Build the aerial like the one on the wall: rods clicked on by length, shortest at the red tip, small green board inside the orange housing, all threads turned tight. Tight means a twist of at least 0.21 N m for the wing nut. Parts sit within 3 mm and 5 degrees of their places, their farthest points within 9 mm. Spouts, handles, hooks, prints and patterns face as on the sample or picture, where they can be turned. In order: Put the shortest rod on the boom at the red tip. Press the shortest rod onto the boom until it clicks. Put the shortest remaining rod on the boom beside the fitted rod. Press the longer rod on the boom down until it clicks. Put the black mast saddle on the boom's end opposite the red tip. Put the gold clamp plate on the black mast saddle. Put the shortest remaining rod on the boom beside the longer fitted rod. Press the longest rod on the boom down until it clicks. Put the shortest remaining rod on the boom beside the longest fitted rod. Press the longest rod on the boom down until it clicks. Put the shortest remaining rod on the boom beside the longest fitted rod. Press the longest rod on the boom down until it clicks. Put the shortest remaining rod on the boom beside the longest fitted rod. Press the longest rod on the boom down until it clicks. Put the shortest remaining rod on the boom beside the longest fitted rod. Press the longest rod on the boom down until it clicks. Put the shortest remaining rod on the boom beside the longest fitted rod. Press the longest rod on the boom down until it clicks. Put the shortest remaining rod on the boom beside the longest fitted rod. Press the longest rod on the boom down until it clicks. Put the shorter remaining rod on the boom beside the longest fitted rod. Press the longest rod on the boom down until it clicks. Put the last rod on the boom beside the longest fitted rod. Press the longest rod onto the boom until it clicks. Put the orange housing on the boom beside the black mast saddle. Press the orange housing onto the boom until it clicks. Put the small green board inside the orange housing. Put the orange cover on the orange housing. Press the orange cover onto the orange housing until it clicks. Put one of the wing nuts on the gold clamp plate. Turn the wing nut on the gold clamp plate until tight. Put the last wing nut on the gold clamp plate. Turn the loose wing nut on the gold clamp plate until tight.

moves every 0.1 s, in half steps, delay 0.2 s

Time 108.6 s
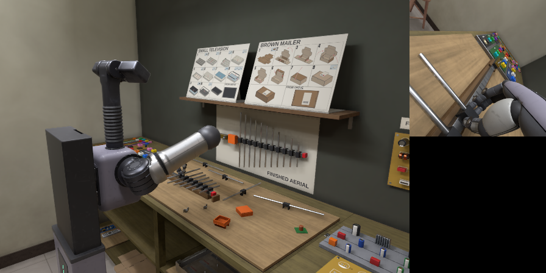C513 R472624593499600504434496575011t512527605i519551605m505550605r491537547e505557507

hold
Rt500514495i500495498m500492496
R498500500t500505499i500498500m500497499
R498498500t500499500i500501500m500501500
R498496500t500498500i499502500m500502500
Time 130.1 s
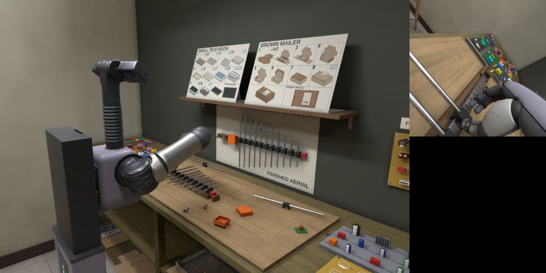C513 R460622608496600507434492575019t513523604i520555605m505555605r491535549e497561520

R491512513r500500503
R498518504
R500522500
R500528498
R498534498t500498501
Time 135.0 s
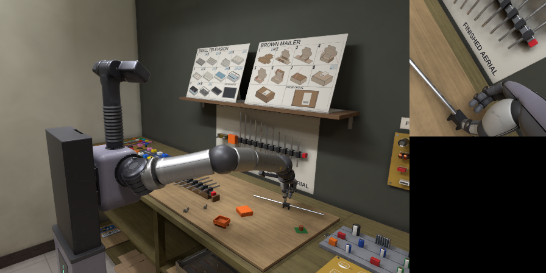C513 R587625525503600503558495581020t513523605i520556605m506555605r491533555e515564462

R498516498502502500500
R498530498
R498538498
R498532500
R498520500
hold
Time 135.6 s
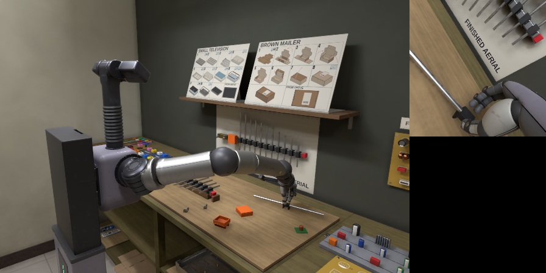C513 R587630525503600504559495581020t513523605i520556605m506555605r491533555e516566462

hold
R498498500
hold
Rt500505500i500496500m500495500
Rt500506500i500495500
Rt500506500i500495500m500494500
Rt500501500i500496500m500499500
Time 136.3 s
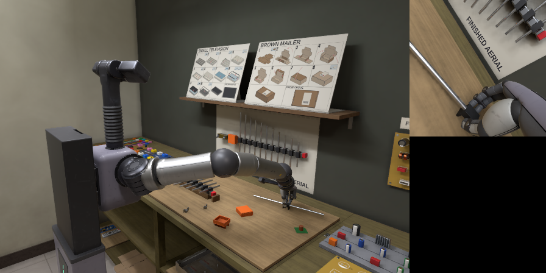C513 R587632525503600504559495581015t513525605i520554605m506553606r491533555e516567462

Rt500508497i499497499m499496498
Rt501515495i499494498m499494497r500500498
R498494502500498500500t502520493i498492497m499491496
R494468501500494500500t502518493r500500497
R486436503500486500500t502518494i499491497m500491496
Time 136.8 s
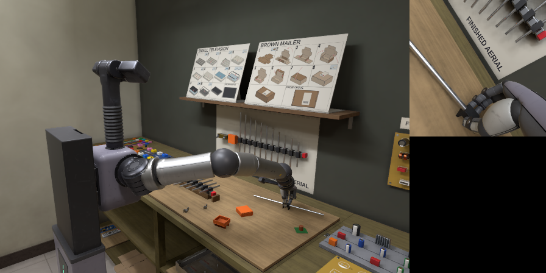C513 R587632525503600504559495581011t513527605i520551606m505551606r491534554e516567462

R459410510500468500500r500500498
R426404519500452498500r500500498
R393420526500440498500e482482450
R371444530500436498500r500501498e483492448
R358468533498434498500
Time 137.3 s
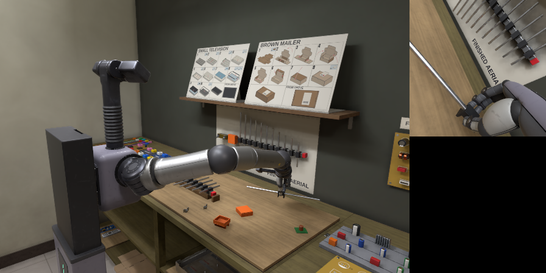C513 R579618527503600505541495591011t513528605i521551606m506551606r491534551e514563458

R354484535500434498500
R352494537500434500500r500501498
R352498537500432500500
R352500537500432500500
R352500537500434500500
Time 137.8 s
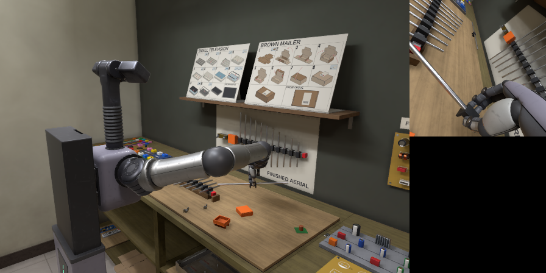C513 R550612534502600506494495600011t513528605i521551606m506551606r491535548e511562449

R354500535500436500500
R360502533500438500500
R387514528500446500500
R418524521500460500500e512508525
R455522512502476500500
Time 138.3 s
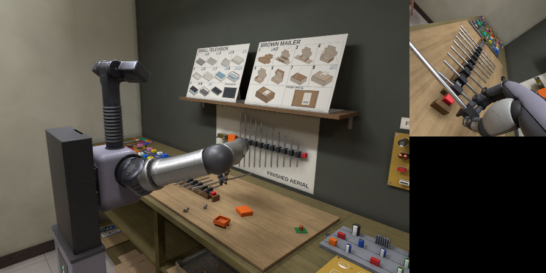C513 R519613542500600506448495585011t513528605i521551606m506551606r491535547e511560451

hold
hold
R498498500500500502500
hold
hold
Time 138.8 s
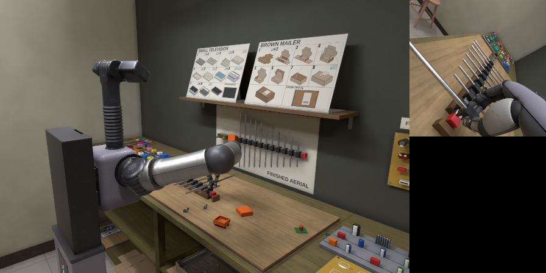C513 R511616544499600507436494577011t513528605i521551606m506551606r491535547e513562454

B500501500
B500506500
B500515500
B500526500
B501537500
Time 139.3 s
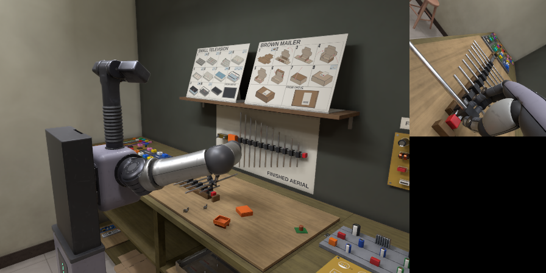C513 R511616545498600507436494577011t513528605i521551606m506551606r491535547e512562455

B501547500
B501555500
B500561500
B500565500
B501568500
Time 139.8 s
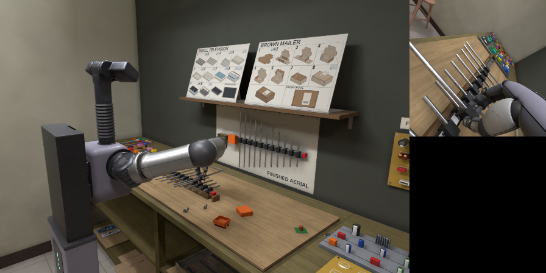C513 R496616563498600506436494577011t513528605i521551606m506551606r491535547e500561471

B501570500
B501569500
R498500502 B500566500
B500562500
B500556500
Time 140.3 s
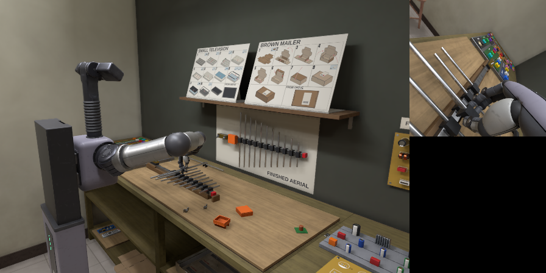C513 R473616591499600506436494577011t513528605i521551606m506551606r491535547e477562498

B501548501
B501539501
Ri498490496r500501499 B501530500
B500519500
hold
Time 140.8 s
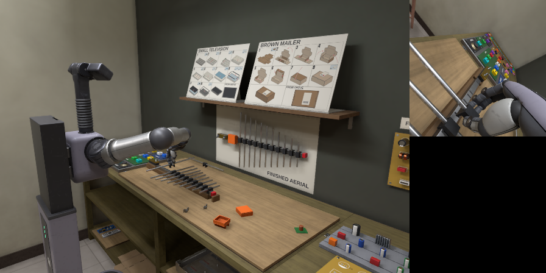C513 R457616611499600506436494577011t513528605i521551606m506551606r491535547e460562520

hold
hold
hold
hold
hold
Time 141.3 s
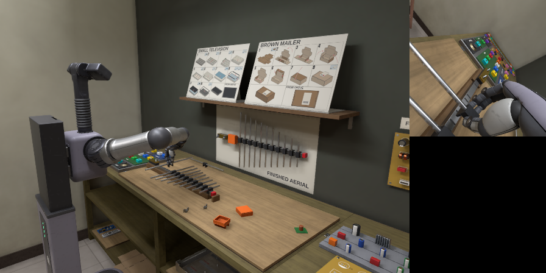C513 R455616613498600507436494577011t513527605i520551605m506551605r491536546e457562523

hold
hold
R495514506
R491528509
R491528507498500498500
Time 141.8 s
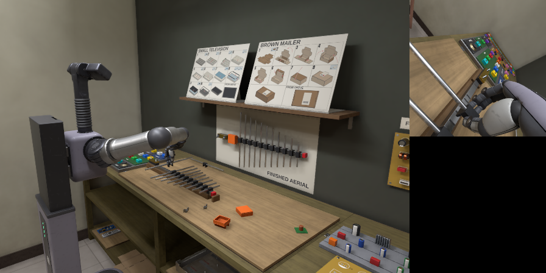C513 R455616613498600506436494577011t513527605i520551605m506551605r491536546e457562523

hold
hold
hold
hold
hold
hold
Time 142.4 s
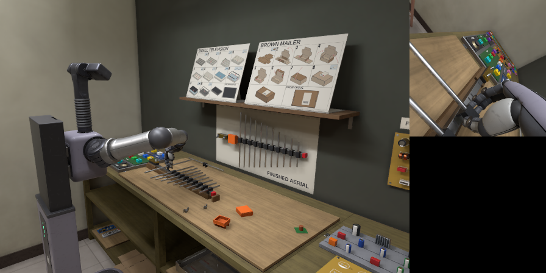C513 R454620614499600506436495577011t513527605i520551605m506551605r491536546e457562525

R500500500
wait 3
R498502502502500498500
R496508504
R496516504
R496524504500502498500
R498526502
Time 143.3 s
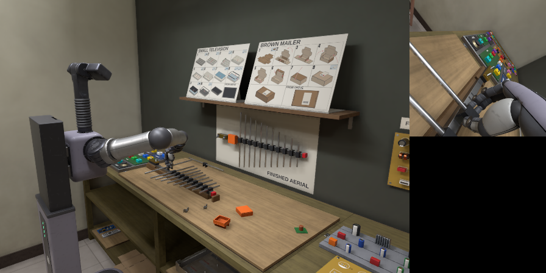C513 R454621614500600507436495577011t513527605i520551605m506551605r491536546e457562525

R498522502
R498514500
hold
hold
Rt503518493i498491497
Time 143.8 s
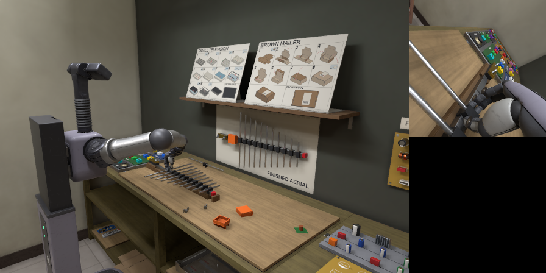C513 R454626615501600507437495577011t513527605i520551605m506551605r491536546e458564526

hold
Rt502514496i498493498m499493498
Rt501505499i500498499m500498499
R498498502t500499500i501500500m500501500
Rt500498500i501502500m500502500
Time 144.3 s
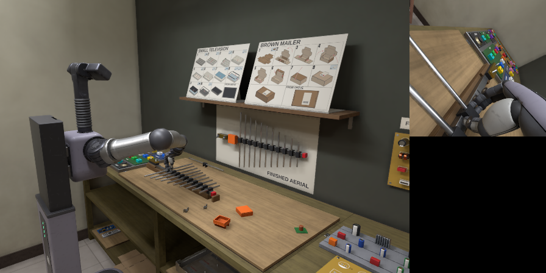C513 R454626615501600507437495577011t513527605i520551605m505551606r491536546e458564525

R498494502t500497500i500503500m500503500
R500484500502500502500t500497500i500504500m500504500
R500474500501498506500t500497500i500502500
R500472502503498510500t500499500m500501500r500499504
R497478506503500512500i499500500
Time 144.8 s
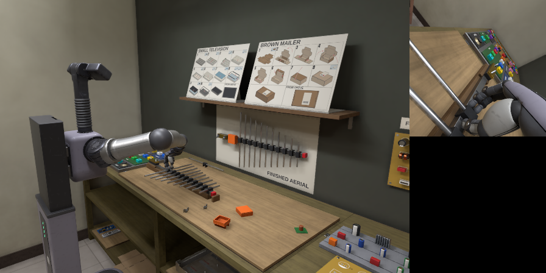C513 R454624615500600507437494577019t513523605i521555605m505555606r491536546e458563525

R490488517503500510500r500499504
R486496525503500508500r500499505
R486504525
R491510515r500499504
R495518506
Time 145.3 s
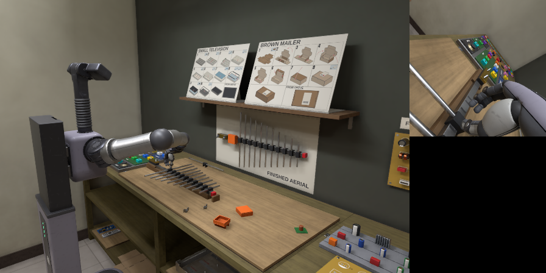C513 R453621617493599509437488577020t513523605i520555605m505556606r491534553e458564526

R500522500
R500530498
R500536498
hold
R498534502
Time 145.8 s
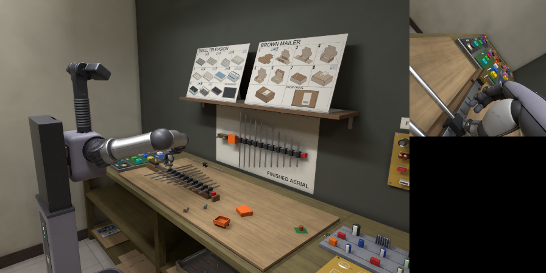C513 R452622618493599510437488577018t512525604i520555605m505556606r491534556e459564528

Rt501496501
Rt501495501
Rt501495502
R498526502t501495502
R498498502500500502500t501494503
R501462506500506502500
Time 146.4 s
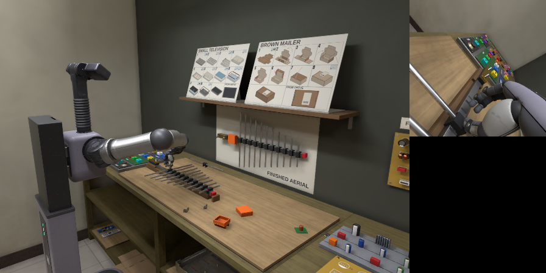C513 R452623618494599510437488577017t512525603i520555605m505556606r491534556e459564528

R520426522500530502500t501493503
R541400538500556500500t500498500
R565414558498574498500t500503499e482442520
R585440576498580498500
R598468587498582500500
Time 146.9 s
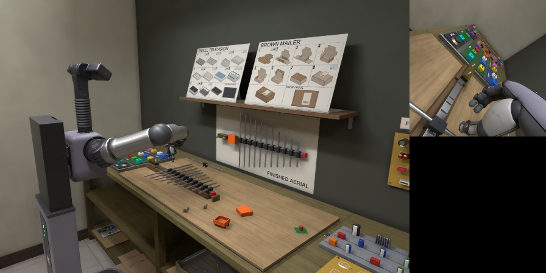C513 R457611622495599510454489588023t513520606i520555605m505556606r491534556e457559528

R604484592496582500500
R606496592496582500500
R606504592496582498500
R606516592496582498500
R602530590496582498500
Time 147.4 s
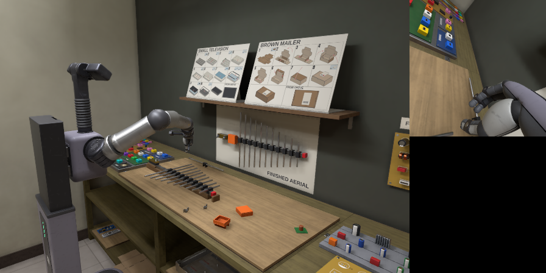C513 R479606641500600508513492599020t513522605i520555605m505556606r491534556e453547544

R591556581496584500500
R576576569498580498500
R550586549500562498500
R527582531500540498500
R509558513
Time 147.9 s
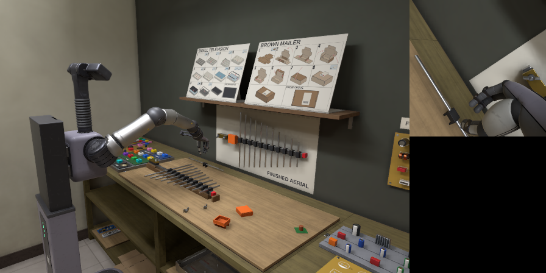C513 R499616657503600504567495574020t513523605i520555605m505556606r491534556e444549576

R502530502
hold
hold
hold
hold
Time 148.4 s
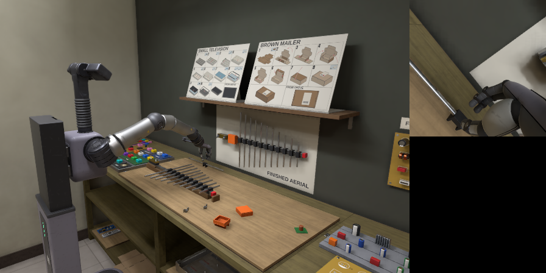C513 R502625660504600504576495565020t513523605i520555605m505556606r491534556e441557586

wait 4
R498514498
R496530498
R496538498
R496532500
R498518500
R498508500500502498500
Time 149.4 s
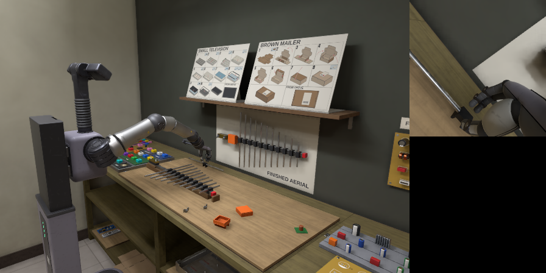C513 R501629660504600503576495565020t513523605i520555605m505556606r491534556e442558587

hold
hold
R498496500500500500500
hold
hold
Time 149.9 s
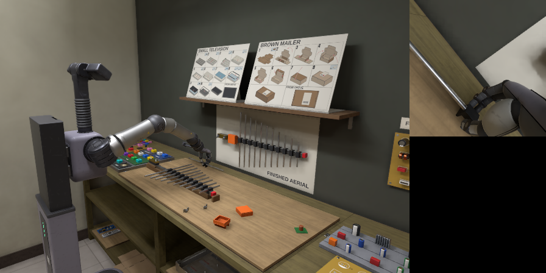C513 R501632660504600503576494565020t513523605i520555605m505556606r491534556e441559588

Rt499505500i500496500m500495500
Rt499506500i500495500m500494500
Rt500506500i500495500m500494500
Rt500501500i500494500m500498500
Rt501507498i500497499m500496498r500500499
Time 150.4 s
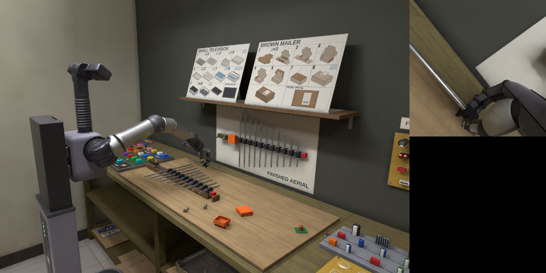C513 R502632660504600503576495565014t512526605i520553606m505552606r491534556e441559587

Rt501514495i499495497m499493496r500500498
R498494500t502520493i498493497m499491496r500500497
R496464498500494500500
R490430495500484500500i499492497m500491496r500500498e513464463
R477396484498464500500i499491497r500500498e524444430
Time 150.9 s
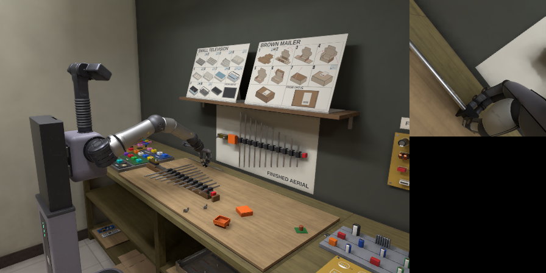C513 R502632660504600503576495565011t513527605i520551605m505551606r491534554e441559587

R459382470498442498500r500500498
R434388452500426498500
R413406438500420498500r500500498
R394432428500418498500
R385456421500418498500
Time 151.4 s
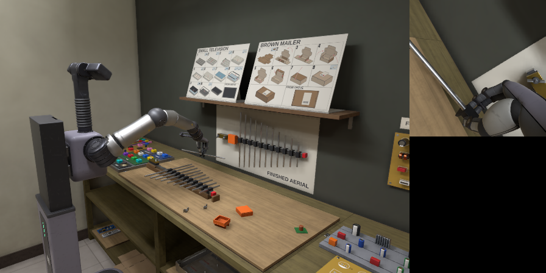C513 R496613655504600503554495584011t513527605i520551605m506551606r491534551e446548572

R379476417500418498500r500501498
R377490415500420498500
R377502415500420498500
R379516415500418498500e520548409
R387540421500418500500r500501499e522560430
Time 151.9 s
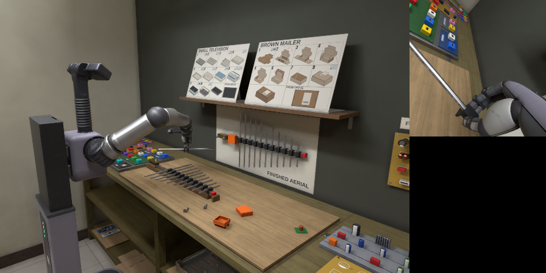C513 R472604639503600506497494600011t513527605i520551605m506551606r491535548e452545544

R402564431500422500500e524564454
R430580451498440500500e522556480
R458580472498460500500e518544498
R481556488498480502500e512528505
R492528497500492502500
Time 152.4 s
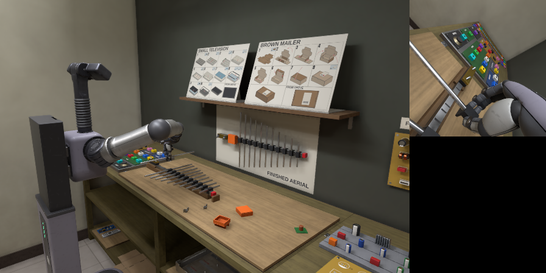C513 R450613623501600508444494582011t513527605i520551605m506551606r491536547e456556530

hold
hold
hold
hold
hold
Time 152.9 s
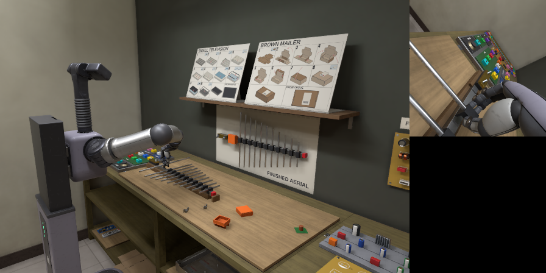C513 R448620621500600508437494577011t513527605i520551605m506551606r491536547e458560531

hold
R498498502
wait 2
R498504504496496502500
R497508506494496503500
R497518506494496503500
R500524504
R500528500
R500524500
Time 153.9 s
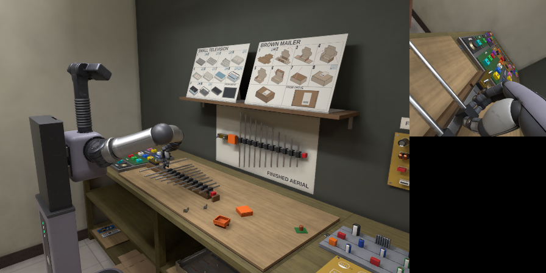C513 R448621622498600505435495576011t513527605i520551605m506551606r491536547e458560533

hold
R496506502
hold
hold
hold
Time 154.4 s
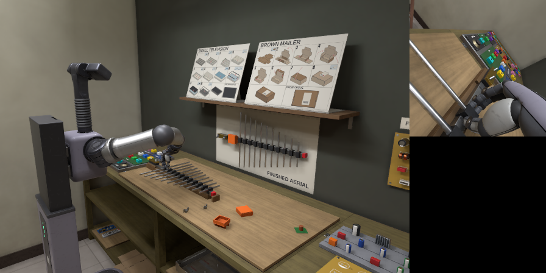C513 R448626622498600504435495576011t513527605i520551605m506551606r491536547e459562534

Rt501509497i499496499m499495498
Rt500501500i500499500m500499500
R500498502t500499500i500502500m500502500
R500496500t500498500i500503500m500503500
R500484500502500502500t500497500i500504500m500504500
R498474500504500504500
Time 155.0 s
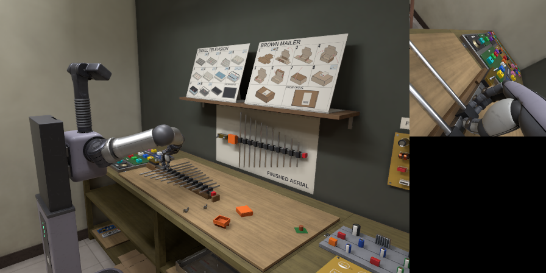C513 R448626622498600504435495576014t513525605i520552605m506552606r491536547e459561534

R498472502505500507500m500502500r500499502
R495478506505500507500r500499504
R491488515505500507500r500500505
R484496523r500499505
R484504523504500502500r500499504
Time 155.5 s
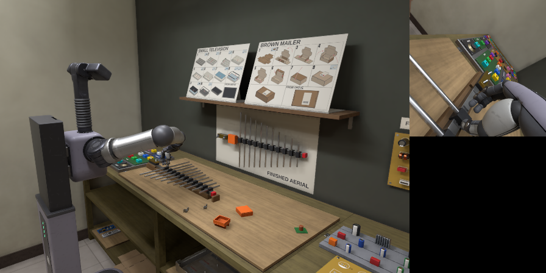C513 R448621623494600507435491576020t513523605i520556606m506556606r491535550e459562533

R489510515r500499503
R495518506r500500502
R498522500
R500528498
R500536498
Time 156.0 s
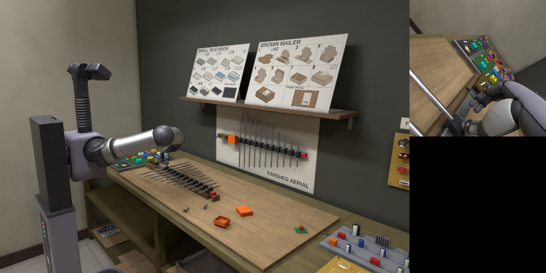C513 R446622626493599510436488576020t513523605i520556606m506556606r491534555e459562535

Rt500499500
R498534502
Rt500496501
hold
Rt501495502
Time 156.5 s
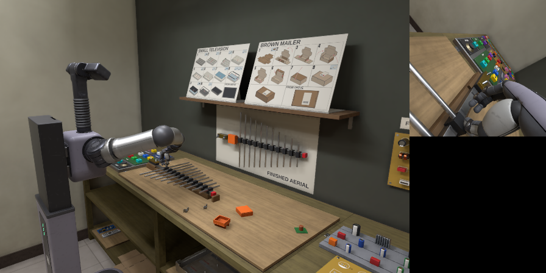C513 R446623625494599510436489576017t512526603i520556606m506556606r491534555e459562535

R498526502t501490503i500505500m499505500
R498496502t501479502i500514500m499513500
R505466492498502504500t501473501i500515500m500515499
R534458455498516502500t501471500
R566464412500530500500t500486499
